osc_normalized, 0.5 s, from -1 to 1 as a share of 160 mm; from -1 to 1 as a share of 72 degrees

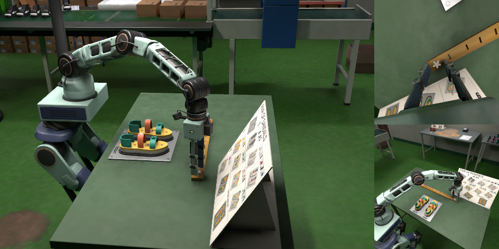R 581 -392 869, 0 0 -100, 26 97 0, 42. Base. Camera 719 -1611 1616, -12 89 -43, 99 13 -3

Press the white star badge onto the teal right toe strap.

[-0.001, 0.001, -0.058, 0.000, 0.000, 0.000, 0.39, 0.000, 0.000, 0.000]
